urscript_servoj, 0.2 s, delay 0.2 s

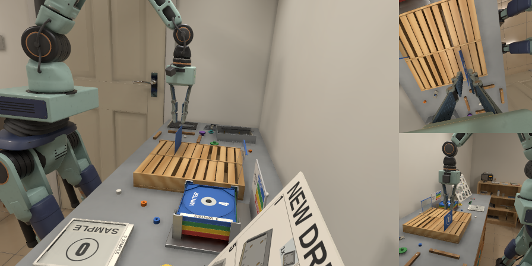R joints -13 25 0 115 1 40 -79, 450 99 969, 0 1 -100, -100 -2 0, 17. Torso joints 411. Base. Camera 628 -742 1178, -11 95 -29, 99 14 7
servoj([-0.2273, 0.4369, 0.0010, 2.0155, 0.0091, 0.6911, -1.3715])
rq_move(224)
set_torso([0.411])
set_base([0.000, 0.000, 0.0000])

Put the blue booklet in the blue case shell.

servoj([-0.2174, 0.4822, 0.0033, 2.0280, 0.0099, 0.6330, -1.3773])
set_base([0.000, 0.000, -0.0001])
